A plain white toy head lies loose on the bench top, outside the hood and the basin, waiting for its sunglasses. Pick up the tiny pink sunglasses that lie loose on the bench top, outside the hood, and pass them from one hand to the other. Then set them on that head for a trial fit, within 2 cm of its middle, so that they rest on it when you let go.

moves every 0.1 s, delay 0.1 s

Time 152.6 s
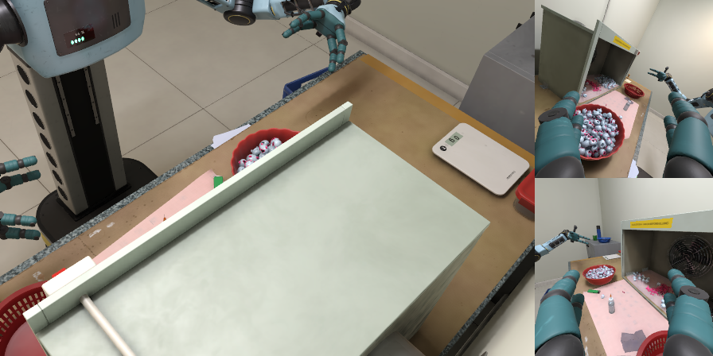C549 R418688392597507525525499403111t519434631i519566631m481566631r481434631e335716442 L545688511460507409416459534112t519566631i519434631m481434631r481566631e502714587

R499499501 L499499501
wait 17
R503500502499499501500t500501500i500499500m500499500r500501500 Lt500499500i500501500m500501500r500499500
R519503507495496505500t500512500i500488500m500488500r500512500 Lt500488500i500512500m500512500r500488500
R537505513490492509500 Lt500488500i500512500m500512500r500488500
R552508518486489513500t500511500i500489500m500489500r500511500 Lt500489500i500511500m500511500r500489500
R558510521484488515500t500511499i500490499m500490499r500510499 Lt500489500i500511500m500511500r500489500
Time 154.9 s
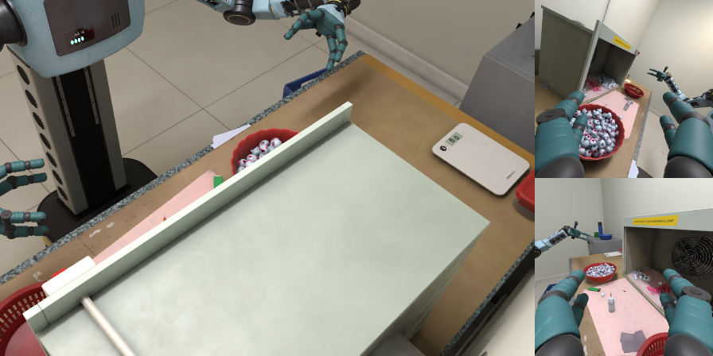C549 R423689394595512528528497404097t519444632i519557632m481557632r481443632e336715439 L545688511460507409416459534098t519557631i519442632m481442632r481558632e502714587

R560512522484488516500t500511497i500489499m500489499r500511499 L500500501t500489497i500511499m500511499r500489499
R560514522483488516500t500511491i500489494m500489494r500511494 Lt500489493i500511495m500511495r500489495
R559516521483488516500t500517483i500488487m500488487r500512487 Lt500485485i500512488m500512488r500488488
R559517521483487515500t500515484i500484483m500484483r500516483 Lt500485483i500516482m500516482r500484482
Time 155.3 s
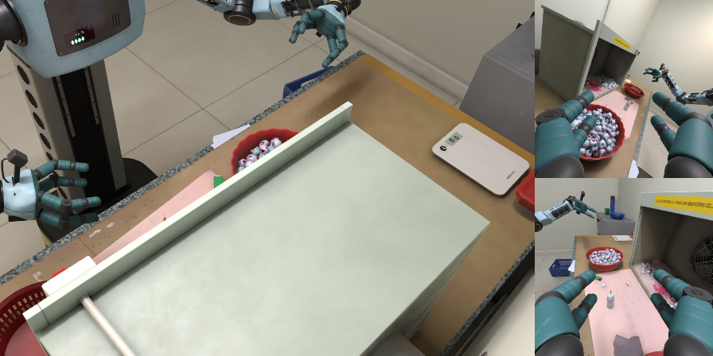C549 R441693401587532537543487411071t519457628i519545630m481545630r481455630e343708429 L545689511460507409416459534072t519543628i519455630m481455630r481545630e502714587

R559519521483487515500t500508492i500488487m500488487r500512487 Lt500488487i500514485m500514485r500486485
R559520521483487516500t500501500i500493497m500493497r500507497 Lt500492491i500511488m500511488r500489488
R558521521483488516500t500501498i500497496m500497496r500503496 Lt500492496i500509493m500509493r500491493
R558522521482488516500t500505497i500495498m500495498r500505498 Lt500497498i500508496m500508496r500492496
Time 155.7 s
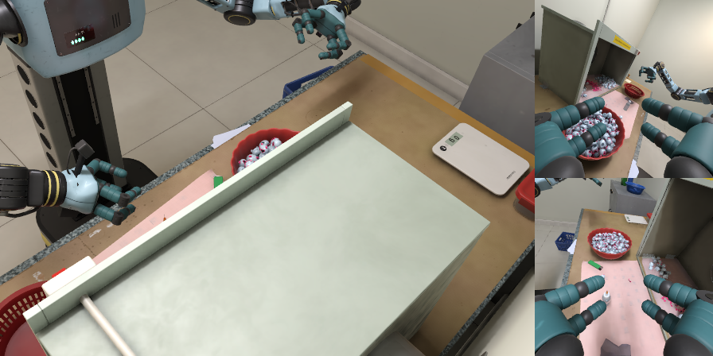C549 R459700408575552541558480421043t519471615i519530615m481530615r481470615e358704421 L545689511460507409416459534038t519526611i519472613m481472613r481528613e502714587

R557523521482488516500t500510495i500486494m500486494r500514494 Lt500496499i500502498m500502498r500498498
R557525520482487516500t500501500i500498499m500498499r500502499 Li500503499m500503499r500497499
R556526520482487516500t500504497i500493495m500493495r500507495 Lt500497499i500503498m500503498r500497498
R555527520482487516500t500495501i500506500m500506500r500494500 Lt500500501i500501500m500501500r500499500
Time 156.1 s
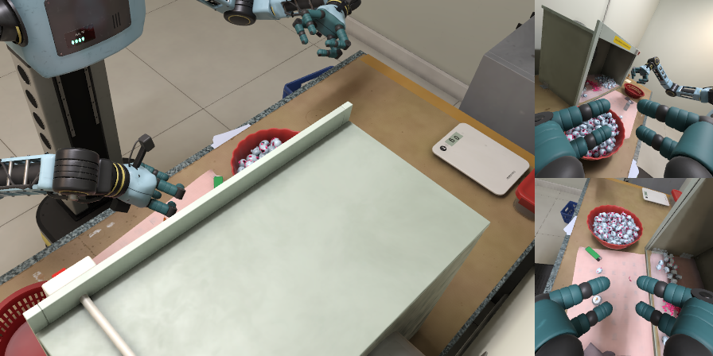C549 R477708414559570539571477434027t519477611i519521612m481521612r481479612e379700418 L545689511460507409416459534027t519521609i519478609m481478609r481522609e502714588

R554529520482487516500 Lt500498499i500504498m500504498r500496498
R552529519482488515500 Lt500500501i500501501m500501501r500499501
R547527516484489513500
R538522514486491511500 Li500499501m500499501r500501501
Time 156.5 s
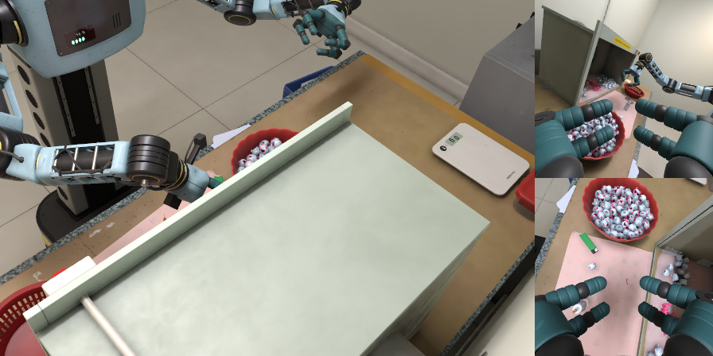C549 R494717420541585533584480449036t519473612i519526612m481526612r481474612e401693422 L545689511460507409416459534022t519519609i519481608m481481608r481519608e502714588

R524514509490494508500
R512507505494497504500
hold
Lt500500499
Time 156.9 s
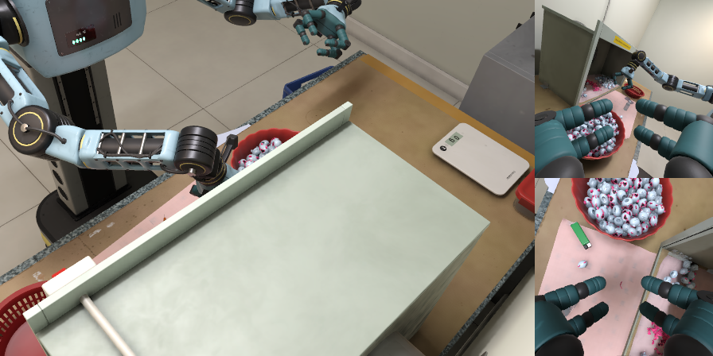C549 R503723423529592525589483458038t519473612i519527612m481527612r481473612e414687429 L546689511460507409416459534024t519520610i519480609m481480609r481520609e502714588

hold
hold
hold
hold
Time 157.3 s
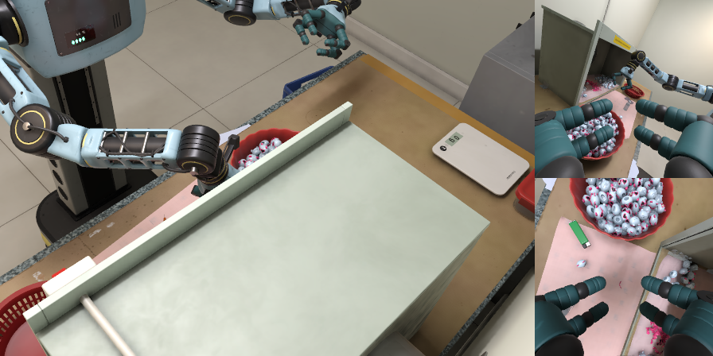C549 R504723423529593524589483459038t519473612i519527612m481527612r481473612e415687430 L545689511459507409416459534024t519520609i519480609m481480609r481520609e502714588

R497499501 L497498500
hold
R497499501
hold
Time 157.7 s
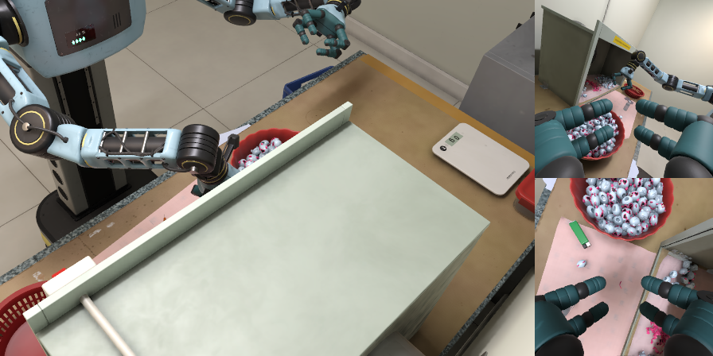C549 R504723423529593524589482459038t519473612i519527612m481527612r481473612e414687429 L545688511460507409416459534024t519520609i519480609m481480609r481520609e502714588

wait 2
R498501500 L498501500
R498506500e501505500 L498506500e500507499
R498514500e501513500 L498513500e501514499
R498523500e501521501 L498522500e501523499
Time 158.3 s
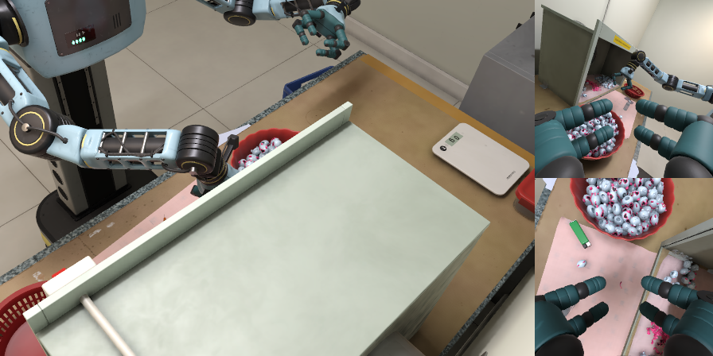C549 R503724424529592524589482459038t519473612i519527612m481527612r481473612e414688429 L545689511460507409416459534024t519520609i519480609m481480609r481520609e501714588

R499530500e501528501 L498530500e500528499
R499534500e501531502 L498534500e499531499
R499533501e501531502 L498533500e499531499
R498530501e501529501 L498530500e500529499
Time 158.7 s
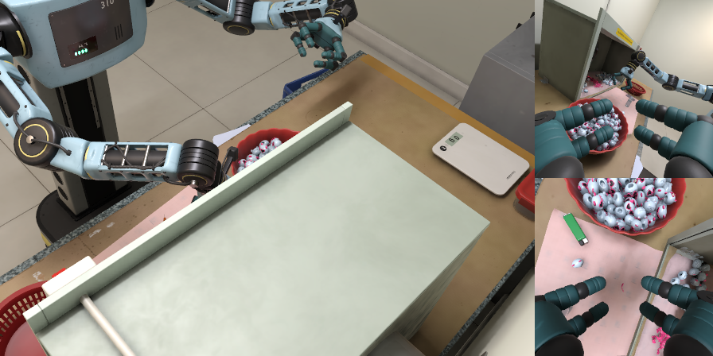C549 R503732423529593524589483459038t519473612i519527612m481527612r481473612e414695429 L545697511459507409416459534024t519520609i519480609m481480609r481520609e501722588

R498528501e501528501 L499528500e501528499
R498527500e502527501 L499527500e501528499
R499528500e502528501 L499528500e501528499
R499528500e502528501 L498528500e501528499
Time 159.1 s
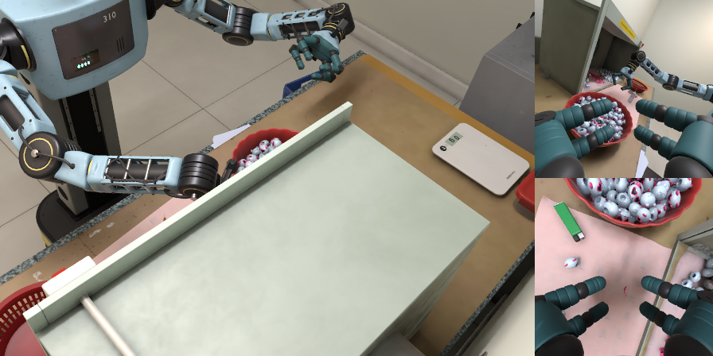C549 R503743424529593524589483459038t519473612i519527612m481527612r481473612e414704429 L545708511459507409416459534024t519520609i519480609m481480609r481520609e501731588

R499527500e502528501 L498527500e501528500
R498528500e501528501 L498527501e501529499
R498525500e502527501 L498524501e502528499
R498520500e502523500 L499519500e503525499
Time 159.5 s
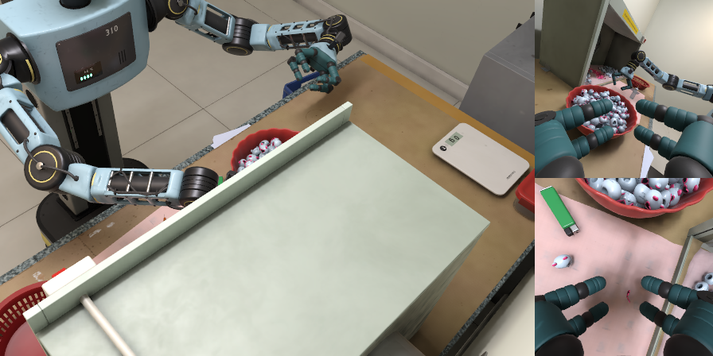C549 R503752424529592524589483459038t519473612i519527612m481527612r481473612e414713429 L545717511460507409416459534024t519520609i519480609m481480609r481520609e501740588

L499511500
hold
hold
hold
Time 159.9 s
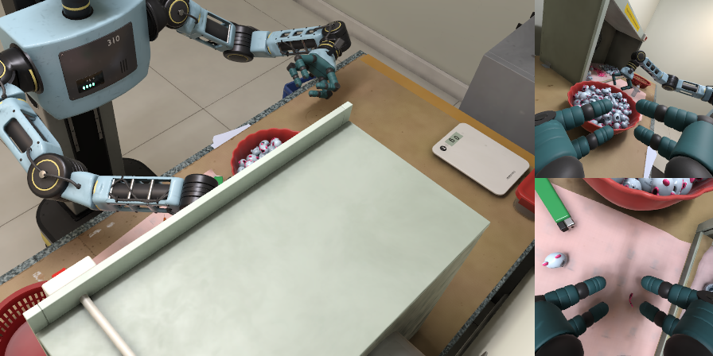C549 R503756423529592524589483459038t519473612i519527612m481527612r481473612e414719429 L545721511459507409416459534024t519520609i519480609m481480609r481520609e502746588

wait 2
R503508498500506504500t500502498i500498498m500498498r500502498
R507516496500511508500 L498500500
R508522496499515510500t500502498i500498498m500498498r500502498
R506523497499515511500t500503498i500497498m500497498r500503498
